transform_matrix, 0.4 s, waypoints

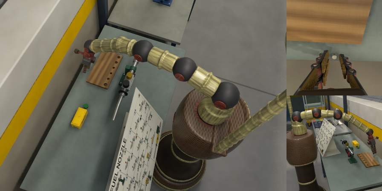R 858 -249 50, 23 0 -97, 0 100 0, 28. Base. Camera 381 625 1556, 2 -46 -89, -97 -23 9
matrix: -0.974 -0.004 0.226 0.858 -0.004 1.000 0.002 -0.249 -0.226 0.001 -0.974 0.050; gripper: 0.028
base: 0.000 0.000 0.000

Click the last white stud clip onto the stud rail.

matrix: -0.973 0.004 0.230 0.864 0.004 1.000 -0.001 -0.249 -0.230 0.000 -0.973 0.024
